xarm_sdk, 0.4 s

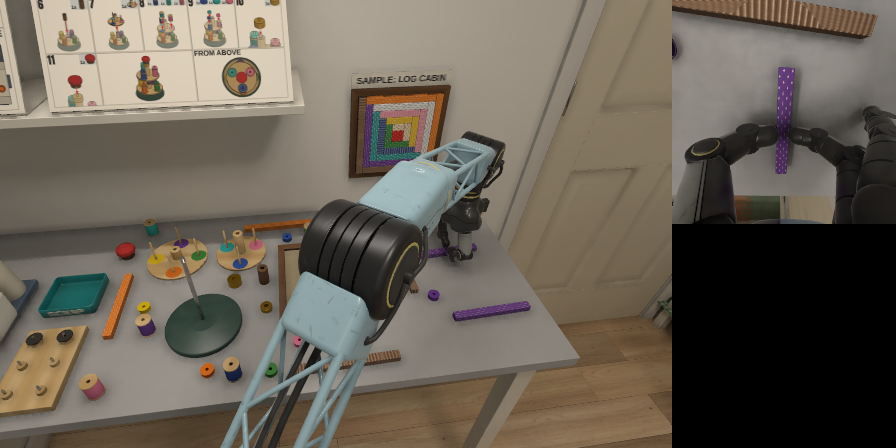R 862 -264 15, 6 4 -100, 89 45 7, 10, tips 0 -18 158, 30 107 170, 0 15 160, -30 109 170. Camera 92 -165 679, 75 19 -63, 25 -97 1
arm.set_servo_cartesian([862.0, -263.9, 15.4, 176.1, -0.4, 116.7])
arm.set_gripper_position(54)
arm.move_thumb(0.0, -18.2, 158.1)
arm.move_index(30.3, 106.9, 169.7)
arm.move_middle(0.0, 14.8, 160.4)
arm.move_ring(-30.3, 108.8, 169.8)

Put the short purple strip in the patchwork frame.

arm.set_servo_cartesian([820.6, -224.8, 63.6, 176.1, 0.0, 115.8])
arm.set_gripper_position(0)
arm.move_thumb(0.0, -15.2, 157.1)
arm.move_index(30.3, 102.7, 172.2)
arm.move_middle(0.0, 10.3, 158.5)
arm.move_ring(-30.3, 112.4, 166.9)
